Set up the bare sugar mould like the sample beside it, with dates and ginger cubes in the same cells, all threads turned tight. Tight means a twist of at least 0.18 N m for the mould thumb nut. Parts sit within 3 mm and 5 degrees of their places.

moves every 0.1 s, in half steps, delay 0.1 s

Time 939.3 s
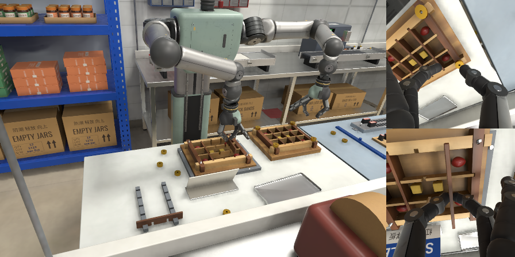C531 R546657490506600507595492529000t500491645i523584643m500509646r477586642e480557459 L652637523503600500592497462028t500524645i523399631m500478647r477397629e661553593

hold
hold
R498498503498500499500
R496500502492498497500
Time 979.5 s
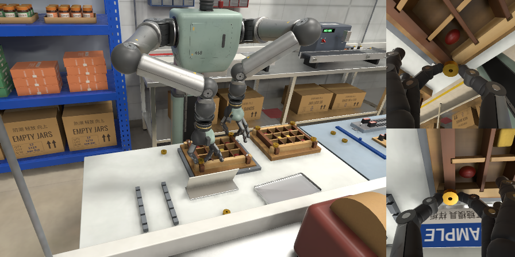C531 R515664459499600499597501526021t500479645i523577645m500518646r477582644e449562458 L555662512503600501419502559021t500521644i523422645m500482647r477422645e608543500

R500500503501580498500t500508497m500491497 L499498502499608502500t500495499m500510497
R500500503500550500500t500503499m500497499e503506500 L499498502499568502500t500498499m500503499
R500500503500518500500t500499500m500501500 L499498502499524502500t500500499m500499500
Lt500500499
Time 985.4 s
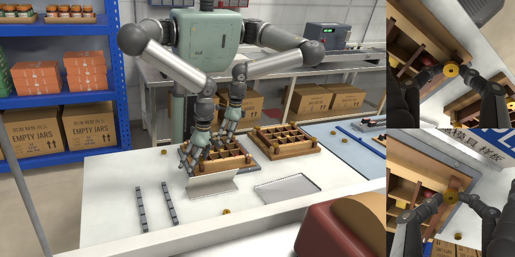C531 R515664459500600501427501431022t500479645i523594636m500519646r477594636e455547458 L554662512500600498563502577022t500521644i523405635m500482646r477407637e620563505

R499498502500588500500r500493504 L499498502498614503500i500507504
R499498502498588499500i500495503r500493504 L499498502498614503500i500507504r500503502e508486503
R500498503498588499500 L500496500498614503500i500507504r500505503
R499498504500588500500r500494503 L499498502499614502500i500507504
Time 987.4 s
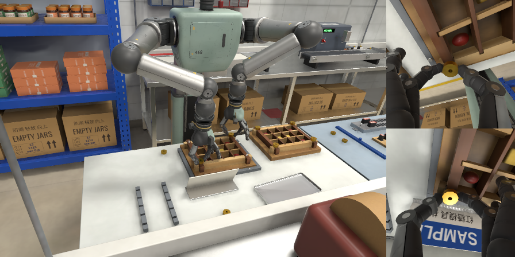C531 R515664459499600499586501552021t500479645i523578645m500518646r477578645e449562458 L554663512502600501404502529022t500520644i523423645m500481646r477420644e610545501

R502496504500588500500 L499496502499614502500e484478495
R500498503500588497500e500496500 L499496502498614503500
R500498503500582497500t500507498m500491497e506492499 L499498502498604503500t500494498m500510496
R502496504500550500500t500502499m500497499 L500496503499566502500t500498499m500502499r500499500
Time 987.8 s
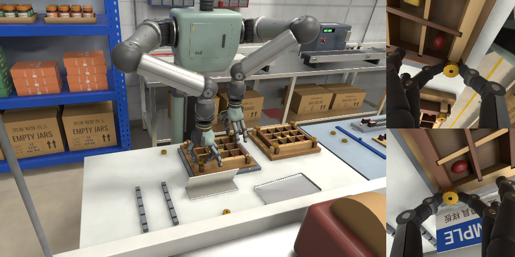C531 R515664459499600499599501488021t500479645i523578645m500518646r477578645e450561458 L554662512502600499459502591021t500521645i523423645m500482646r477423645e606540500

R502498504500518500500t500499500m500501500 Lt500499500m500498501
L500498503t500500499
Rt500499500 L500498503500500500500m500498500
Rt500499500m500501500 Lt500500499m500498500
Rt500497500m500503500 Lt500503500i500497499m500496500r500497498
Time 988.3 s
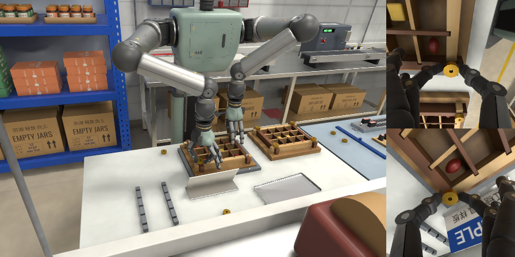C531 R515664459499600500596501473025t500477645i523578645m500520647r477578645e450561458 L554662512502600499478502597025t500523644i523423645m500480647r477421645e605539500

Rt500496500m500504500 Lt500504500m500496500
hold
Rt500498500i500512493r500512493 Lt500501501i500490494r500491495
R499496502500494500500i500518489m500501500r500517490 L500498503500492500500i500486492m500499500r500488493
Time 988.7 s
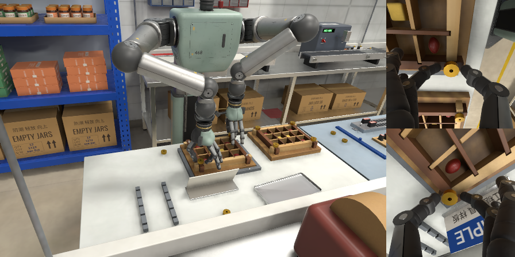C531 R516664459499600500596501473032t500474645i523578645m500523647r477578645e450561458 L554662512502600499478502597032t500526644i523420644m500476647r477418643e605539500

R500492503500462500500i500519488r500517489 L500494503500452500500i500486492r500484490
R500488503499428502500i500514490r500513491 L500490503501408498500i500486491r500487491
R500492503499414502500t500501500r500509493e508476499 L500492503502388497500i500491493r500491493e512512504
R500496503500410500500i500505496r500506495e508478499 L500496503502384497500i500494495r500495496e515510503
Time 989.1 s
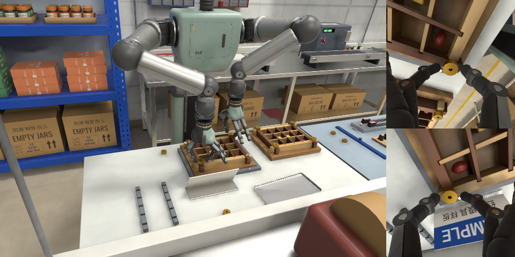C531 R515662459499600499600501509033t500473645i523598633m500524647r477598633e450559458 L554661512502600500436502577032t500526645i523402633m500476647r477402633e607540500

R500498503500410500500 L502498501501384498500
R500498503500410500500r500502498 L502500501501386498500i500496496
R499498502499410502500i500501499 L500500503502384497500r500499499e518518506
R500498503499412502500e508478499 L499498502502384497500
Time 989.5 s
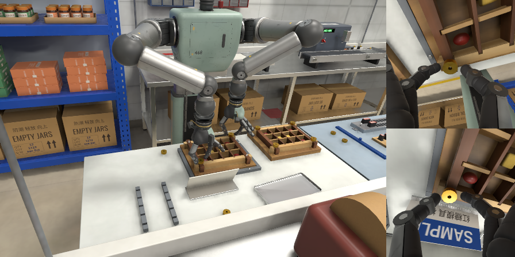C531 R515662459500600499571501570032t500474645i523602629m500524647r477602629e451555458 L554661512501600502400501500032t500526645i523401632m500476647r477398630e611544501

R499498504500412500500 L500498503502386497500
R499498502500412500500 L500500503501388498500
R499498502500412500500 L500500503500386497500e517518507
R499498502500412500500 L500500503502386497500
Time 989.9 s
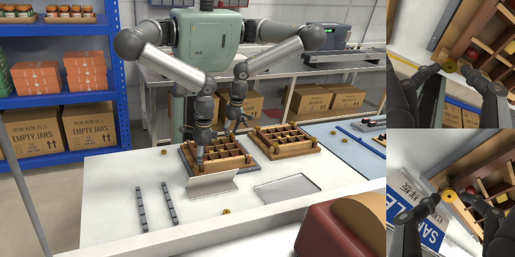C531 R515662459500600499513501599032t500474645i523603629m500524647r477602629e452551458 L554661512499600502435501424032t500526645i523401632m500476647r477397629e616548503

R499498502499410502500e514478501 L498498503502384497500
R499498502499410502500 L500498503502384497500
R500498503500410500500 L500498503501386498500e514516508
R500498503500412500500e500500500 L500500503501386498500
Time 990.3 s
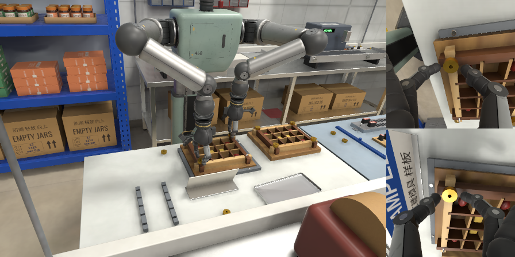C531 R515662459501600500447501585032t500474645i523603629m500524647r477602629e454547458 L554661512498600501517502401032t500526645i523401632m500476647r477397629e619552504

R499498502500412500500 L499500504502384497500
R499500502500412500500 L499500502502384497500e503516500
R500498500500412500500e498506499 L499498502502386497500
R500498500499410502500 L500500503502386497500
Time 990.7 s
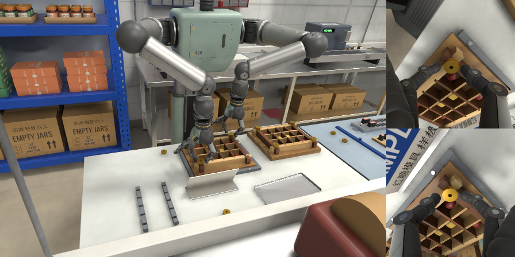C531 R515662459501600500406501534032t500474645i523603629m500524647r477602629e455545458 L554661512498600499586502450032t500526645i523401632m500476647r477397629e621555505

R499500502499410502500 L499500502500384497500e501514498
R500498500500412500500e503502500 L499498502500386497500
R500498503500410500500e496512499 L500498503502386497500
R499498502500410500500 L500498503502384497500
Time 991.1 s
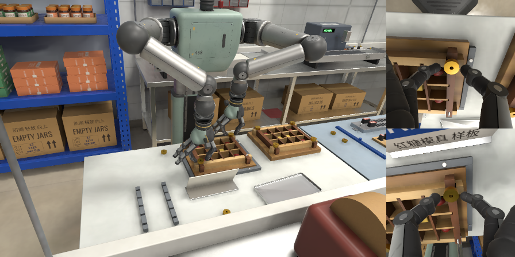C531 R515662459500600501406500467032t500474645i523603629m500524647r477602629e455546458 L554661512499600497594502533032t500526645i523401632m500476647r477397629e620558505

R499498502500410500500e503502500 L499498502501384498500e502512501
R502498501500416500500e498506499 L500500503501392498500
R500500503500448500500 L500500503501432498500
hold
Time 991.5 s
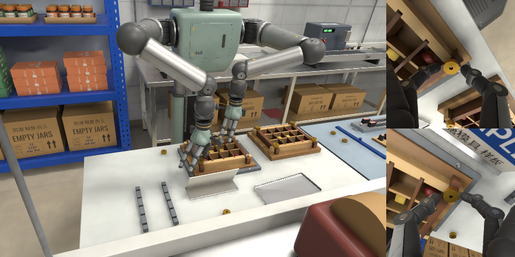C531 R515662459500600501443501418032t500474645i523603629m500524647r477602629e455547458 L554661512501600498541502591032t500526645i523401632m500476647r477397629e620561505

L499498502
hold
hold
R499504502 L502504501
R497508500500504500500t500503500m500498500 L502508501500502500500t500497500i500496497m500502500
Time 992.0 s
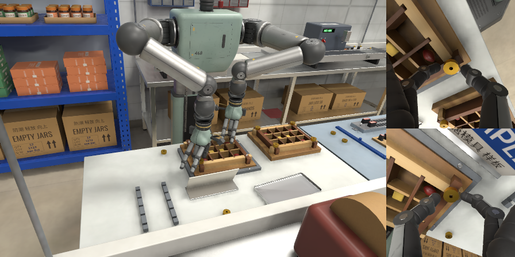C531 R515662459500600501445501416032t500474645i523603629m500524647r477602629e455547458 L554661512501600498538502592032t500526645i523401632m500476647r477397629e620561505

Rt500506500m500495500 L500506503t500494500m500505500
L499502502m500505500
Rt500505500m500495500 Lt500495500m500505500
Rt500503499i500499501m500497499r500500501 Lt500497499i500501500m500503499r500501501
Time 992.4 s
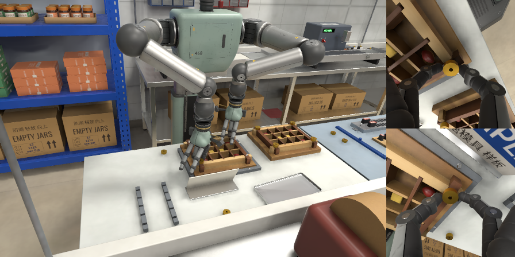C531 R515663459500600501444501417024t500478646i523603629m500520647r477602629e455548458 L554662512501600498539502592024t500522646i523398629m500480647r477397629e620562505

Rt500506497i500496503m500492497r500497503 Lt500494497i500503502m500507497r500504504
Rt500508497i500494505m500489496r500494505 Lt500491496i500506505m500512495r500506505
Ri500494505r500494505 Li500506505r500506505
R500498500498506499500t500509497i500494505m500488496r500494505 L499498502498508499500t500491497i500506505m500512496r500506505
R500498500498536499500i500494505r500494505 L499498502499550502500i500506505r500506505
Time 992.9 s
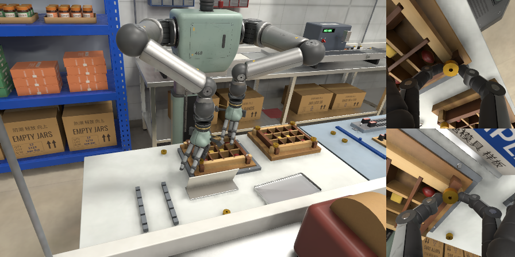C531 R515663459500600501444501417022t500479645i523598633m500519646r477598633e455548458 L554662512501600498539502592022t500521645i523403633m500482646r477403634e620562505

R499498502500570500500i500493505r500493505 L499498502498592503500i500507504r500507505e505486504
R499498502500588500500t500510497i500493504m500488496r500493505 L499498502498612503500i500507504
R499498502500590500500i500493504r500494504 L499498502499614502500i500507504
R499498502500590500500i500493504r500494504 L499498502499614502500i500507504r500504503
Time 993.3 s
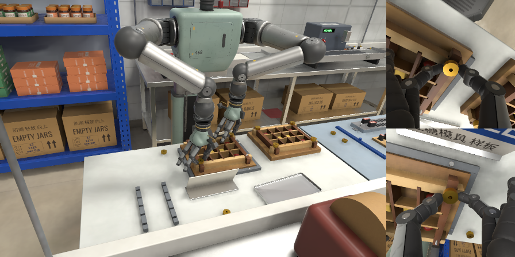C531 R515663459500600501414501449022t500479645i523590639m500519646r477591639e453550458 L554662512499600497583502556021t500521645i523411639m500482646r477410639e620560505

R499498502500588500500i500493504r500496502 L499498502498614503500i500507504r500505503e504482501
R499498502498590499500i500493504 L499496502498616503500i500507504r500504502
R499498502498590499500e493512500 L499496502499614502500i500505503r500501500
R499498502501590498500i500496502r500497501 L499498502499616502500r500501501
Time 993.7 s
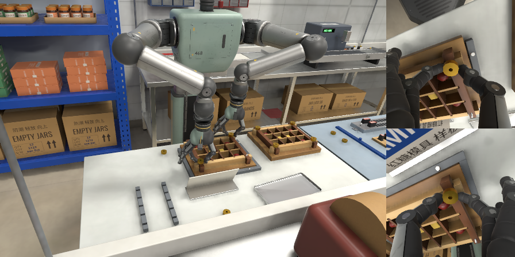C531 R515663459501600500401501514022t500479645i523582643m500519646r477585642e450555458 L554662512498600498596502473021t500521645i523419644m500482646r477415642e620557505

R498498503501588498500r500496502 L499498502498614503500r500504502
R498498503500588500500 L499496502498614503500r500503501e492482497
R498498503500590500500r500496502 L499496502499616502500i500500499r500499499
R498498503500590500500 L499498502499616502500r500501500
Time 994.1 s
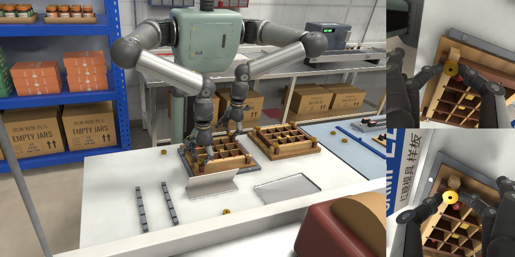C531 R515663459501600500432501573022t500479645i523578645m500519646r477581644e449558458 L554662512498600500542501409021t500520645i523422645m500481646r477418644e619554505

R498498503500588500500 L499496502498616503500r500503501e486482495
R498498503500588500500 L499496502498616503500
R498498503500590500500e497510500 L500496500499614502500i500501500r500504502
R498498503500590500500e507492497 L499496502499614502500e481476491
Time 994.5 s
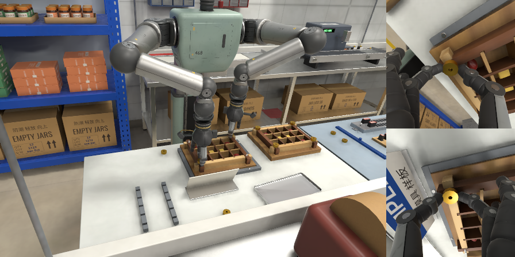C531 R515663459501600499493501600022t500479645i523578645m500519646r477579645e448562459 L554662512499600502457501410021t500520645i523422645m500481646r477420644e616550503

R499498504500588500500e511490498 L499496502498616503500
R499498504500588500500 L498498499498616503500
R498498506501588498500e497508500 L500496500498614503500
R498498506501590498500e508492499 L497496500498616503500
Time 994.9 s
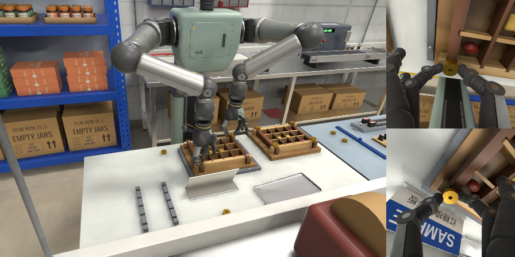C531 R515663459500600498557502582022t500479645i523578645m500519646r477579645e449562458 L554663512501600502403502475021t500520645i523423645m500481646r477422645e611546501

R499498504500590500500 L497496500496616502500
R499498504500588500500 L498496499496614502500
R499498504501588498500e506500499 L498496499498614503500
R499498504501590498500e507484497 L498496499499616502500
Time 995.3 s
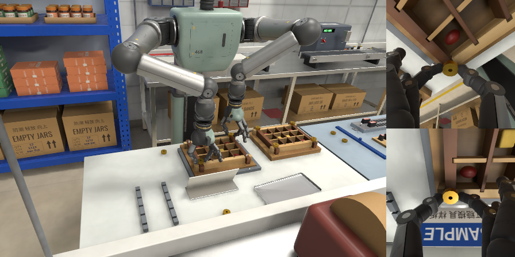C531 R515663459499600498596501529022t500479645i523578645m500519646r477579645e449563459 L554662512503600500419502558021t500520645i523423645m500481646r477422645e607542500

R501498506501584498500t500507498m500490497r500499500 L498496499498608503500t500494498m500509497
R501498506500550500500t500502499m500497499 L498496499499564502500t500498499m500503499
R501498506500518500500t500499500m500501500r500501500 L498496499499524502500t500499500m500499500
Rr500501500 Lt500500499
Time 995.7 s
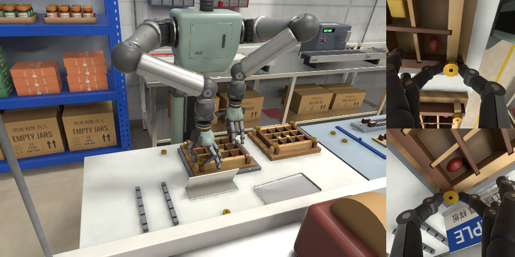C531 R515663459499600499596501473023t500479645i523578645m500520647r477578645e449562458 L554662512502600499477502597022t500522645i523423645m500482646r477422645e604539500

Rt500499500 Lt500500499m500498500
R500498503t500499500m500501500 Lm500498500
Rt500497500m500503500 Lt500502500i500495498m500496500r500495498
Rt500496500m500504500 Lt500503500m500496500
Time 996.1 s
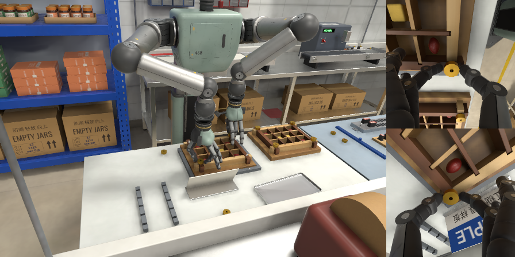C531 R515663459499600499596501472026t500478645i523578645m500522647r477579645e449562458 L554662512502600499479502598026t500524645i523423645m500480646r477422645e605539500

Ri500506497m500502500r500505497
Ri500514492r500513492 Lr500499499
R500498503500494500500i500519489r500514492 L500498503500492500500i500490495r500491494
R500492503500460500500i500513491r500513491 L500494503501452498500i500487493r500485490e502498501
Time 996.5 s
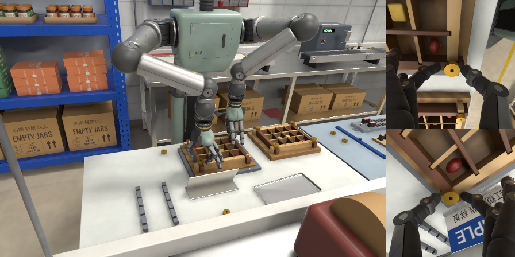C531 R515663459499600499596501473032t500474645i523587641m500524647r477586641e449562458 L554662511502600499478502597032t500526645i523418643m500476646r477418643e605538500

R500488503500422500500i500511492r500511492 L500490503501410498500i500487491
R500490503499406502500i500507494r500509493 L500492503501390498500i500488491r500489492
R500496503499406502500e510480497 L501496506502386497500i500491493r500492494
R500498503499404502500i500502498r500504497 L502500504502384497500i500494495e515516503
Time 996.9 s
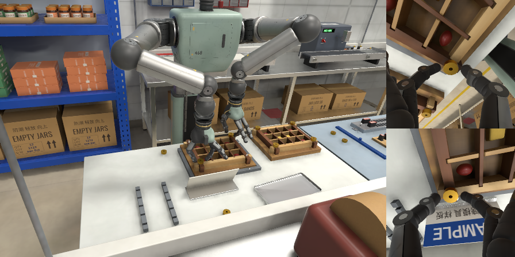C531 R515662459499600499596501529033t500474645i523601631m500524647r477600631e450559458 L554661512502600500422502562033t500526645i523402633m500476646r477402633e607540500

R499498502499404502500i500504496 L500500503501388498500
R499498502500404500500i500504496 L499498502501388498500i500499499r500499499
R500498503500404500500e507482500 L500498503502388497500e518516506
R499500504499402502500i500504496 L500500503502384497500
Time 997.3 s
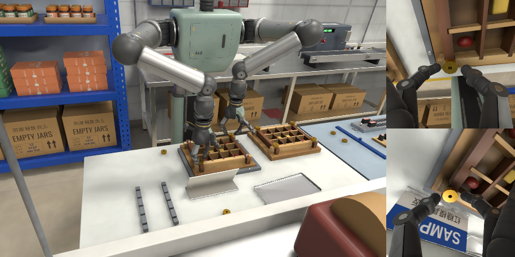C531 R515662459500600499552501585033t500474645i523599632m500524647r477603629e450555458 L554661512501600502402502481033t500526645i523398629m500476646r477398630e611544502

R499498502499402502500i500504496 L500500503501384498500
R499498502502404501500e510480500 L500500503500384497500r500498498e521520508
R500498500500404500500 L499498502502386497500
R499498502500404500500i500504496 L499498504502388497500e515514506
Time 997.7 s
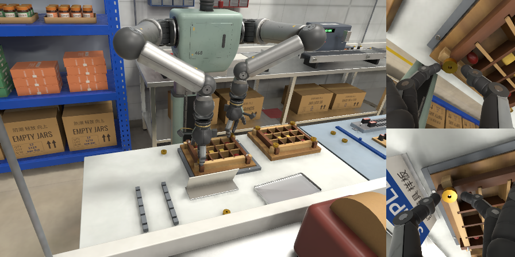C531 R515662459501600499481501598033t500474645i523599633m500524647r477603629e452550458 L554661512499600502452501412033t500526645i523398629m500476646r477399631e615548503

R499498502499404502500 L499498502501386498500
R499498502499404502500 L499500502501386498500
R502498501500402500500i500504496e503498500 L500500503502386497500e511514505
R499498502500404500500 L500498503502386497500
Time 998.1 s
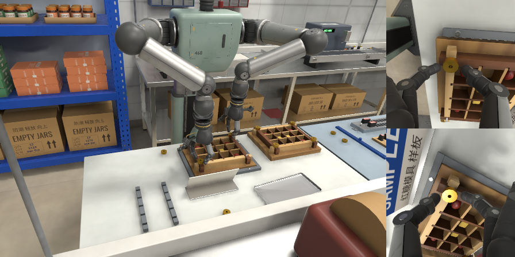C531 R515662459501600500420501560033t500474645i523598633m500524647r477603629e454546458 L554661512497600501535501406033t500526645i523398629m500476646r477399631e619552505

R499500502500404500500e503498500 L500500503502384497500
R499498502500402500500e503508500 L499500502502384497500
R502498501500402500500i500504496 L499498502500386497500
R500498500500402500500 L500500503500386497500e500512500
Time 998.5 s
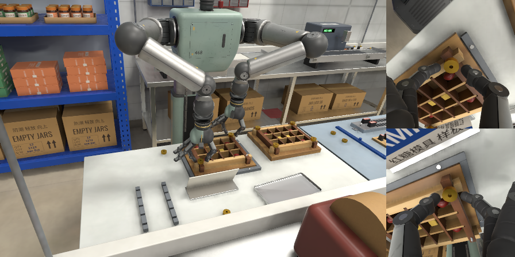C531 R515662459501600501400501491033t500474645i523598633m500524647r477603629e454547458 L554661512498600499594502466033t500526645i523398629m500476646r477399631e620555505

R500498500499404502500e506504499 L500500503501386498500
R500498503499404502500i500506494 L500498503502386497500
R500498503500410500500 L499498502502394497500
R500498503500442500500 L499500502501432498500
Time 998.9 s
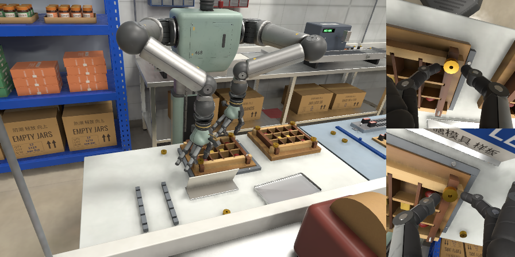C531 R515662459500600501432500427033t500474645i523598633m500524647r477603629e455546458 L554661512500600497587501549033t500526645i523398629m500476646r477399631e620558505

Ri500504496
hold
L500498503500500500500
hold
R499500502
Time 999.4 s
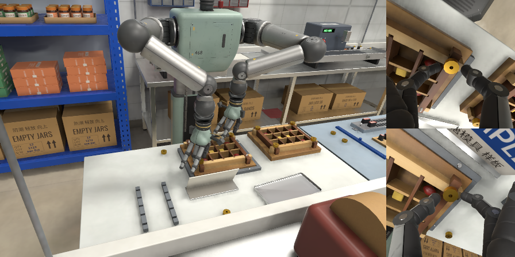C531 R515662459500600501445501417033t500474645i523599633m500524647r477603629e456545458 L554661512500600497576502565033t500526645i523398629m500476646r477399631e620559505

R499504502500502500500i500504496 L500504503500502500500
R500508500500504500500t500503500m500498500 L499508504500504500500t500498500m500501500r500498498
Rt500506500m500494500 L500506503t500495500m500504500
hold
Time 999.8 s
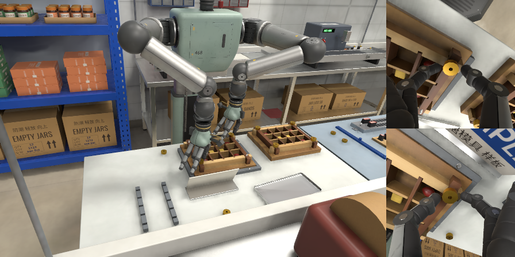C531 R515663459500600501443501418031t500475645i523598633m500523647r477603629e456545458 L554662512500600498577501564032t500526645i523398629m500476646r477399631e620560505

Rt500503500m500497500 L499500502t500495500m500504500
Rt500504498i500504497m500496498r500499501 Lt500498500m500502500
Rt500507497i500501499m500491496r500496503 Lt500497499i500501501m500505499r500498498
R499500502t500508497i500497503m500488495r500493506 Lt500494498i500506505m500509497r500501501
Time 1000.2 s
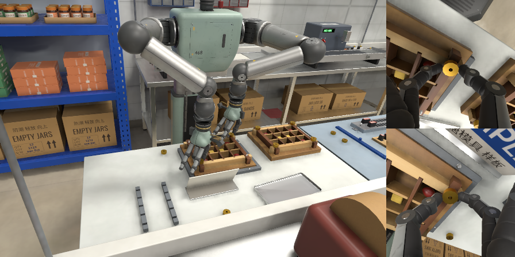C531 R515663459500600501443501418023t500478645i523600632m500519646r477602629e456546458 L554662512500600498577502564024t500522645i523398629m500480646r477400631e620561505

Ri500494505m500489496r500494505 Lt500492497m500512496r500505504
R499498502498508499500t500509497i500494505m500489496r500494505 L499498502500502500500i500506505r500507505
R499498502498548499500i500494505r500494505 L499498502500508500500t500491497i500506505m500512496r500507505
R499498502500592500500i500494504r500493505 L499498502497516500500i500507505r500507505e500494500
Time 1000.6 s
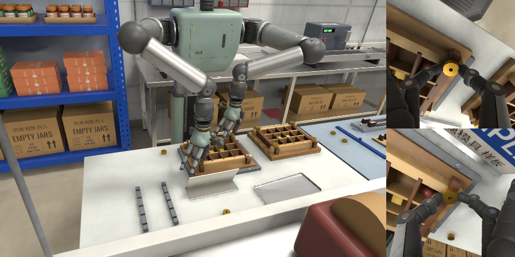C531 R515663459500600501438501422022t500479645i523594636m500518646r477595636e456546458 L554662512500600498578501563022t500521644i523404634m500482646r477406636e620561505

R499498502501612498500 L499498502497520500500i500507505r500507504
R499498504501614498500i500497502 L499498502500520500500i500507504m500511496r500507504
R499498504500616500500i500496502r500497502 L499498502500520500500i500507504r500506503
R500498503500616500500e493520500 L499498502500520500500i500506503r500506503
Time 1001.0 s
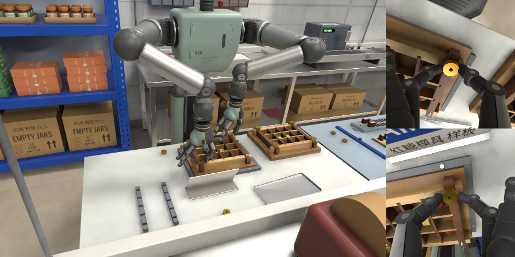C531 R515664459501600501400501493022t500479645i523589640m500518646r477589640e452551458 L554662512500600497586502551021t500521644i523412640m500482646r477414641e620560505

R500498503500616500500 L500498503499520502500i500506503r500506503
R500498503500618500500i500496502 L499498502499522502500i500506503r500506503
R500498503501616498500i500495502 L499498502500520500500
R499498502500616497500e494520501 L499498502500520500500i500504502
